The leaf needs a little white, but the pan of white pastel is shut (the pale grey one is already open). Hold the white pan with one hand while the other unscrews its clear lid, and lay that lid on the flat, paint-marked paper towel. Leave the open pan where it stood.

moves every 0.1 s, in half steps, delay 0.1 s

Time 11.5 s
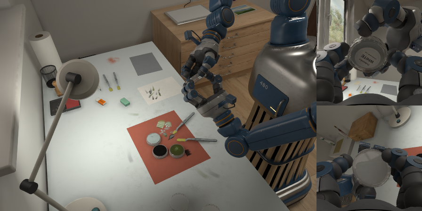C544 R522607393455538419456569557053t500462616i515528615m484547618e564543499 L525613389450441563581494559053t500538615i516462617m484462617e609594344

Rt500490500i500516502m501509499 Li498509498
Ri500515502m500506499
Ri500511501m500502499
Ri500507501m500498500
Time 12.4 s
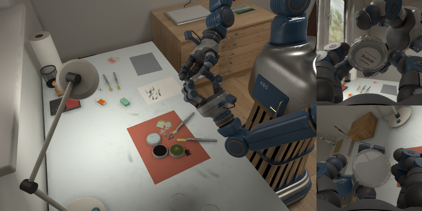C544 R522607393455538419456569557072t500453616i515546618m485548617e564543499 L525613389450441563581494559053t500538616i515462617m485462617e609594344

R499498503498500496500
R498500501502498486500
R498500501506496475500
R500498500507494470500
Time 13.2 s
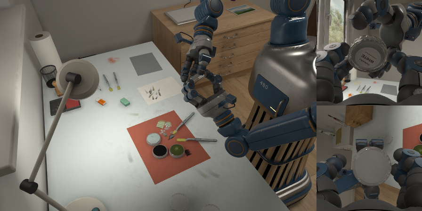C544 R522607394478556421478576561071t500453616i515546618m485547617e565542499 L525613389450441563581494559053t500538616i515462617m485462617e609594344

R500500500509494464500
R500500500508494467500e488514486
R500500500508492467500
R501502502507492465500
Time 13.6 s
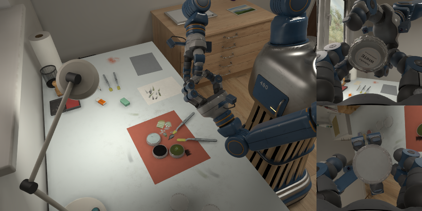C544 R522608393498565424495576565071t500453616i515546618m485547617e563544495 L525613389450441563581494559053t500538616i515462617m485462617e609594344

R500500500507494465500
R500500500510494466500
R502500499508492467500
R501502502507492465500
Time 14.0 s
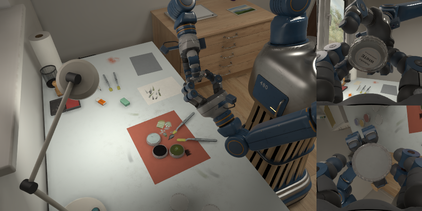C544 R521608393519567429511571570071t500453616i515546618m485547617e559550489 L525613389450441563581494559053t500538616i515462617m485462617e609594344

R500502500507494465500
R500502500507494465500
R502500499508494467500
R502500499507494470500
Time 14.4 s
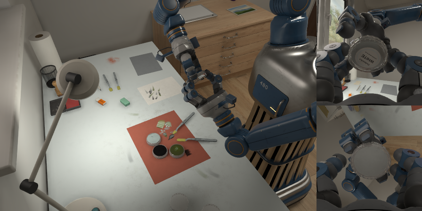C544 R521608393540564434525562575071t500453616i515546618m485547617e555558482 L525613389450441563581494559053t500538616i515462617m485462617e609594344

R500500500506494477500
R501500502503496487500
R503500501
hold
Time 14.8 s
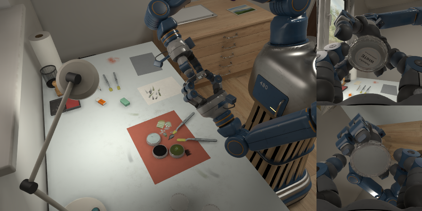C544 R521608393548561437530556577071t500453616i515546618m485547617e553563477 L525613389450441563581494559053t500538616i515462617m485462617e609594344

hold
Rt500504500i500497500m500497500
Rt500505500i500495500m500491500
Rt500505500m500493500
Rt500505500i500495500
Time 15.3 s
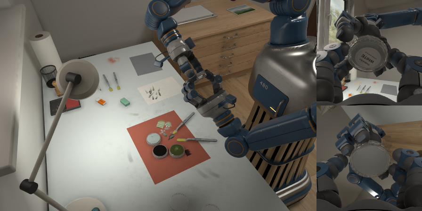C544 R521608393548561437530556577063t500456616i515543618m485542617e553563478 L525613389450441563581494559053t500538616i515462617m485462617e609594344

Rt500505500i500495500m500495500
Rt500505500i500495500
Rt500503500i500498500m500497500
Rt500510498i500492498m500492498
R500498500495496504500t500517495i500486496m500486496
R502498499483478524500m500486496
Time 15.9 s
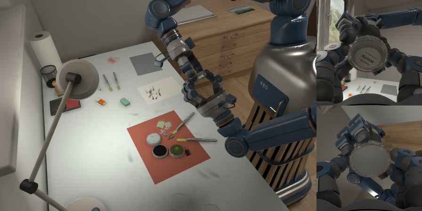C544 R521608393548561437529557577056t500461616i515539617m485539617e553564478 L525613389450441563581494559053t500538616i515462617m485462617e609594344

R501498502468460544500t500516495i500485496m500485496
R503498501457446559500t500511497i500489498m502490498 Lt500490498i496508499m502509498
R504498503450438567500t500509498i502491498m504492499
R502500504450438567500
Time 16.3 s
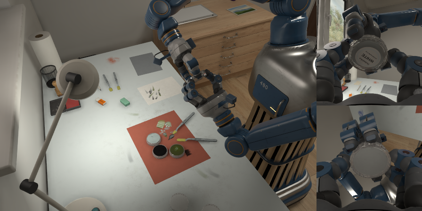C544 R521608393547561437482577561054t500461615i514539617m483537617e552565480 L525613389450441563581494559053t500538616i517463617m486461617e609594344

R501500502457446559500e491516518
R503500501475468535500
Lt500491498
R500498500 Li495507498
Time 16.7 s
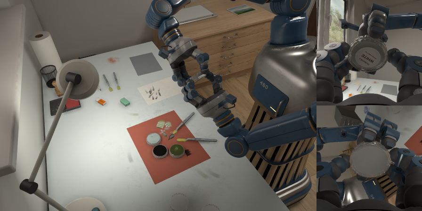C544 R522608394547561436441575529055t500461615i515539617m484538617e551567483 L525613389450441563581494559053t500538616i516463618m485462617e609594344

hold
Lt500492498m501509498
Rt500507499i500494499m502494499
R503498501498498501500t500502500i500498500m501498500
Rt500499500i500501500m500501500
